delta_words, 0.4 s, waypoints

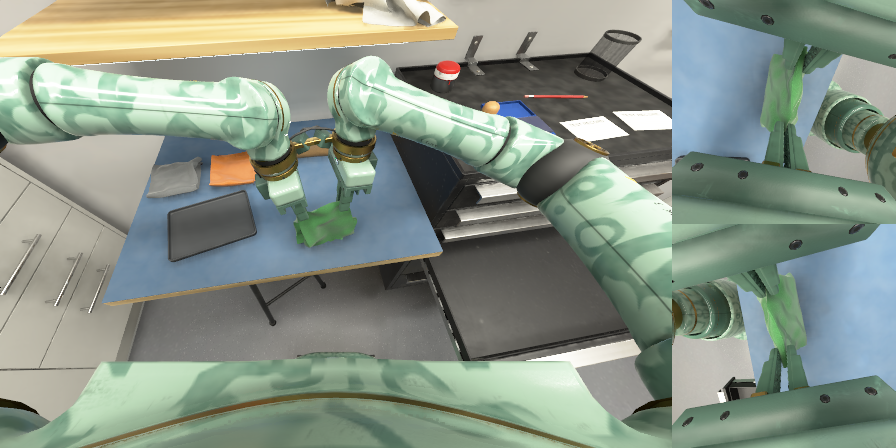R 14 372 286, -10 99 -11, -28 8 96, 10. L -69 373 260, 17 98 -4, 27 -8 -96, 4. Base. Head 0 58. Camera 1302, 0 85 53, 100 0 0

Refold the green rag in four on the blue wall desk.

R left 12 down 51 away 40 tipnear 3 tipright 1 close 5 L left 12 down 50 away 39 tipnear 3 tipright 1 close 3 B500500500
